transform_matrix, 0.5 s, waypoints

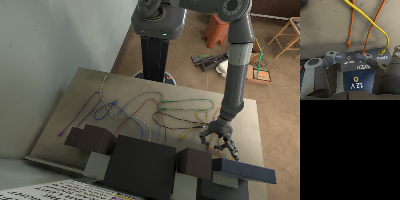R 642 471 48, 58 0 -81, 18 98 13, 22, tips 0 -24 158, 30 124 157, 0 22 160, -30 123 158. Base. Camera 817 158 863, -42 -10 -90, -22 98 0
matrix: -0.792 0.181 0.583 0.642 0.221 0.975 -0.003 0.471 -0.569 0.126 -0.812 0.048; gripper: 0.022; thumb: 0.000 -0.024 0.158; index: 0.030 0.124 0.157; middle: 0.000 0.022 0.160; ring: -0.030 0.123 0.158
base: 0.000 0.000 0.000

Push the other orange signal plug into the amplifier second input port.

matrix: -0.772 0.260 0.579 0.640 0.283 0.958 -0.052 0.472 -0.569 0.124 -0.813 0.011; thumb: 0.000 -0.024 0.157; index: 0.030 0.125 0.157; middle: 0.000 0.023 0.161; ring: -0.030 0.126 0.156
base: 0.001 0.000 0.000
